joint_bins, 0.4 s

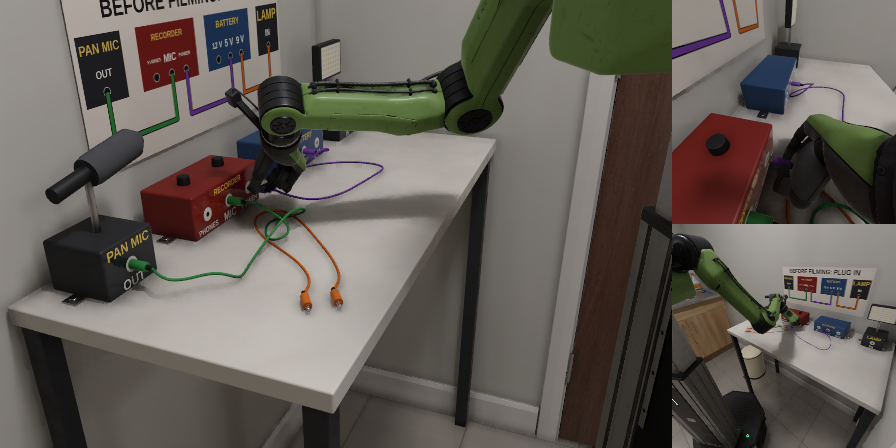R joints -1 36 98 -95 138, 423 -482 26, 46 -13 -88, -57 -80 -18, 0, tips 19 37 106, 19 58 108, 7 45 63, -10 43 56. Torso joints 788. Base. Camera 410 535 419, -11 -91 -41, -99 13 -2

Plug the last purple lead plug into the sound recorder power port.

127 129 129 129 129 0 128 128 128 128 128 128 128 128 128 128 128 128 128 128 128 128
